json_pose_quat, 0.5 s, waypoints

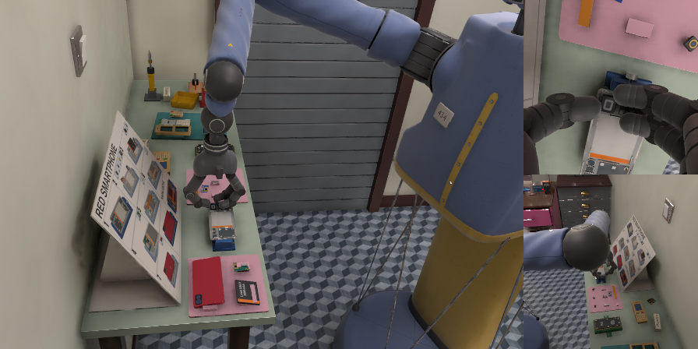R 703 -211 38, 1 -4 -100, -100 7 -1, 14, tips 0 -21 159, 15 12 159, -15 20 160. Camera 998 709 800, -35 -75 -56, -92 38 7
{"arm": {"position": [0.703, -0.211, 0.038], "rotation": [0.009, 0.680, -0.733, 0.016], "gripper": 0.014, "thumb": [0.000, -0.021, 0.159], "index": [0.015, 0.012, 0.159], "middle": [-0.015, 0.020, 0.160]}}

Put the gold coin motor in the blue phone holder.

{"arm": {"position": [0.688, -0.206, 0.038], "rotation": [0.019, 0.681, -0.732, -0.021], "index": [0.015, 0.018, 0.159], "middle": [-0.015, 0.018, 0.160]}}
